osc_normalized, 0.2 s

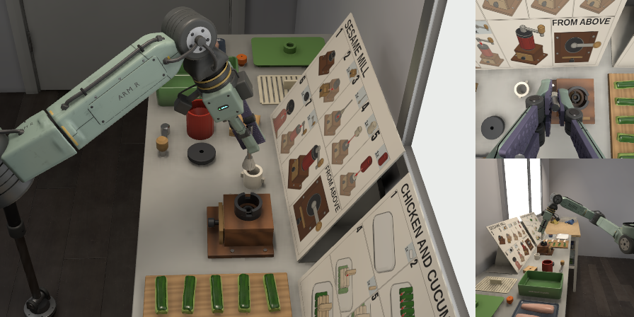R 792 123 187, 37 21 -91, 50 -87 0, 7. Base. Camera 1185 -740 1006, -32 67 -67, 89 45 2

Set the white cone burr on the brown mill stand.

[0.089, -0.180, -0.052, 0.000, 0.000, 0.000, 1.00, 0.000, 0.000, 0.000]
